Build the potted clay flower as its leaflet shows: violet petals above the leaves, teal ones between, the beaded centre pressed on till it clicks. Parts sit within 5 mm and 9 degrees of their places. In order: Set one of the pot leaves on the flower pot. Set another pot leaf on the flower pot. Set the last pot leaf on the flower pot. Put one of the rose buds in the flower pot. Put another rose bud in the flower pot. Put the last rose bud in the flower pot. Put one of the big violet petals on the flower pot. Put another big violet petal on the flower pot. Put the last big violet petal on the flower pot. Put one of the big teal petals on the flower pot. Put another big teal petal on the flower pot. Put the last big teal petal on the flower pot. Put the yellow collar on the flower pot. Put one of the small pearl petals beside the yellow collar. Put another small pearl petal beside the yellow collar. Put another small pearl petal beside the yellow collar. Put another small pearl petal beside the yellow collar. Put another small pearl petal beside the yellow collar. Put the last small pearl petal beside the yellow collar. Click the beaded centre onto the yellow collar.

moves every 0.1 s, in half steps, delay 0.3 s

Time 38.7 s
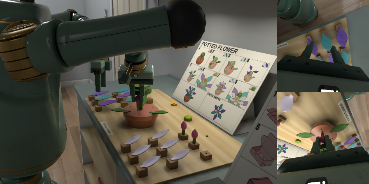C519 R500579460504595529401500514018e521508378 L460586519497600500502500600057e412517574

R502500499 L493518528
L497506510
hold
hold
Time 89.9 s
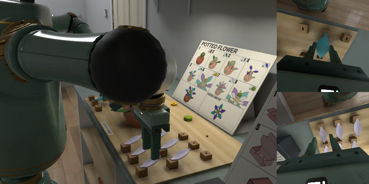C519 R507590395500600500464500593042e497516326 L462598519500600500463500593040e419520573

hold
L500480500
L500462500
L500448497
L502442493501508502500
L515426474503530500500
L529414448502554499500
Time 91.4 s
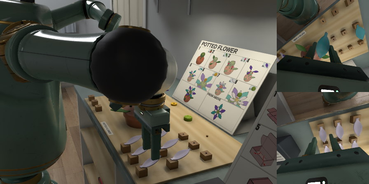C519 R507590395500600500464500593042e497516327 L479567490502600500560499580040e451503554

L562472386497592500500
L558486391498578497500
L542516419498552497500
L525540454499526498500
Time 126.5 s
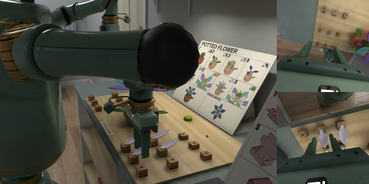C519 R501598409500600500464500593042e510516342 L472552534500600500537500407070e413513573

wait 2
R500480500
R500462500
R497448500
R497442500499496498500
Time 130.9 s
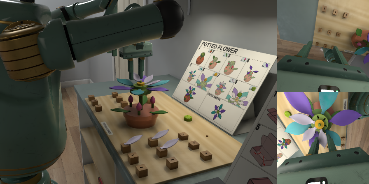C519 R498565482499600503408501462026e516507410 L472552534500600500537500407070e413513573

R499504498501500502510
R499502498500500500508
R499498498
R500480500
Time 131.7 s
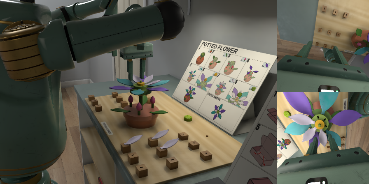C519 R499565482498600504408500462034e516508410 L472552534500600500537500407070e413513573

R495494384498564501500
R495508374496578501500e501468392
R495512374496586501500
R492516373497592502500
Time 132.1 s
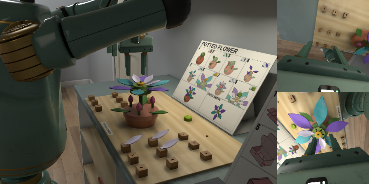C519 R498558465500600505400500491042e518498393 L472552534500600500537500407070e413513573

R494522375497594502500
R494544385497592502500
R494570402497588502500
R495596434498578504500
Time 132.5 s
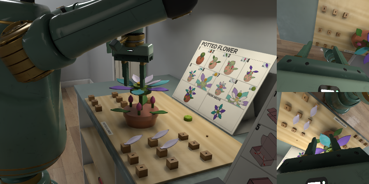C519 R497562439502600503415500553042e515492369 L472552534500600500537500407070e413513573

R498608464498564504500
R499598486497540502500
R499574496498518501500
R497538500
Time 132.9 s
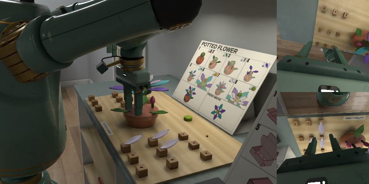C519 R496580424500600501456500590042e515500359 L472552534500600500537500407070e413513573

R498512501502500499500
hold
hold
hold
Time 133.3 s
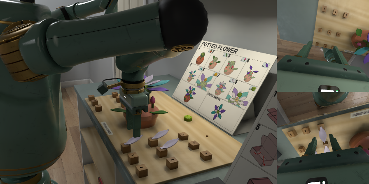C519 R496590424500600500464500593042e517506361 L472552534500600500537500407070e413513573

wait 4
R499512498
R499526498
R500534497
R499534498
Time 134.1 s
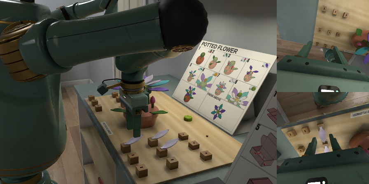C519 R496591424500600500463500593042e517507362 L472552534500600500537500407070e413513573

R499520498
hold
hold
R498500501500500500475
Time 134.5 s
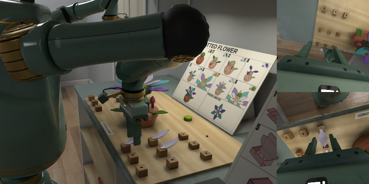C519 R496597424500600500463500593042e519511363 L472552534500600500537500407070e413513573

hold
hold
hold
hold
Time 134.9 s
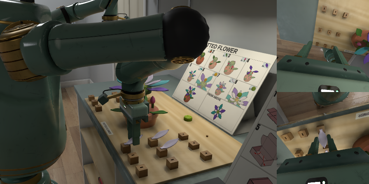C519 R496598424500600500463500593027e519511363 L472552534500600500537500407070e413513573

hold
R499482498
R499464498
R497450500
R498444501500492500500
R500424500499464498500
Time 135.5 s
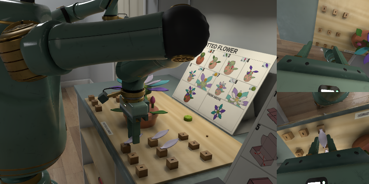C519 R496594424500600500463500593026e518509362 L472552534500600500537500407070e413513573

R500404500499432498500e479458476
R498398504499410498500
R498406514500400500500
R496420531499396498500
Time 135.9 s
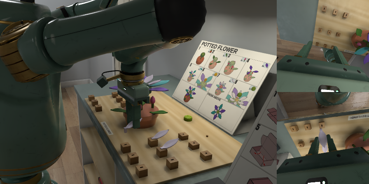C519 R496579424501600501442500581026e514500358 L472552534500600500537500407070e413513573

R493434548499394498500
R494456562500396500500
R493472570500396500500
R490486577503394500500
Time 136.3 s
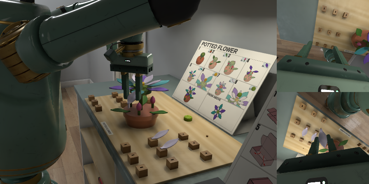C519 R495561429501600501402501521026e513494360 L472552534500600500537500407070e413513573

R488496581503394500500
R489500586503396500500
R490500590502398499500
R489502598503400500500
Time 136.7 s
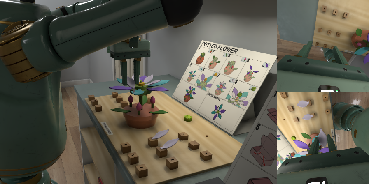C519 R494558445498600502415499447026e518498376 L472552534500600500537500407070e413513573

R488506604503406500500e499552606
R490516587503436500500e493550590
R492524563502468499500
R496518531502488499500
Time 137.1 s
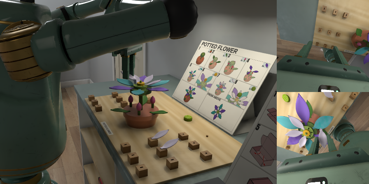C519 R492558462496600501464499407026e520504392 L472552534500600500537500407070e413513573

hold
R500500500
R500500500
hold
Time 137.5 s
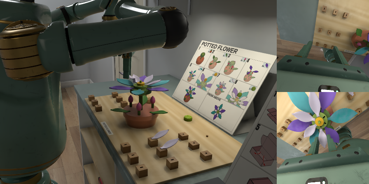C519 R491561474496600500487500401026e518512406 L472552534500600500537500407070e413512573

R502502499499500498500
R506504498
R506506498499500498500
R502506499
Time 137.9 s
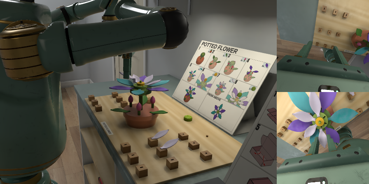C519 R491561474496600500487500401026e518512406 L472552534500600500537500407070e413512573

R497506500
R497506500
R499510498
R500510500
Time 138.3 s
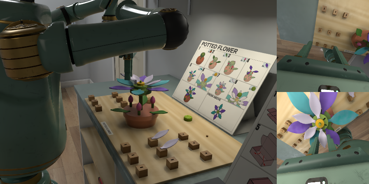C519 R491563474497600500487499401026e518513406 L472552534500600500537500407070e413513573

R500506500
hold
hold
R500506500502500503500
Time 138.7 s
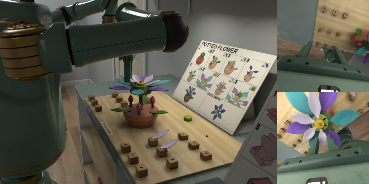C519 R491565474497600499487499401026e518514406 L472552534500600500537500407070e413513573

R500512500502500506500
R500510500
R500504500501500502510
R499502498500500500508
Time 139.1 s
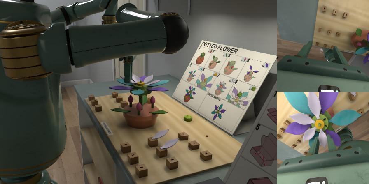C519 R491566473496600500487500401026e519515406 L472552534500600500537500407070e413512573

hold
hold
R500496500
R500480500
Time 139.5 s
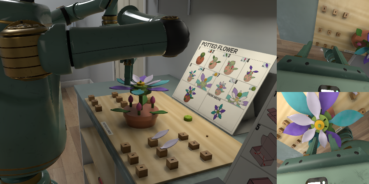C519 R492567473494600500487499401036e519517405 L472552534500600500537500407070e413513573

R500464497502502499508
R510456477502514499500
R524460452500532500500
R540476427500558500500
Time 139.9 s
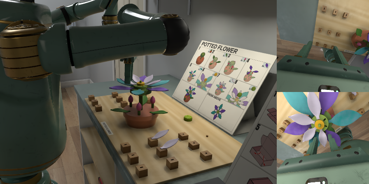C519 R492564473494600500487500401034e519516405 L472552534500600500537500407070e413513573

R550494410499582498500
R550504407497594500500
R548506411497600500500
R546508418497602500500e489484408
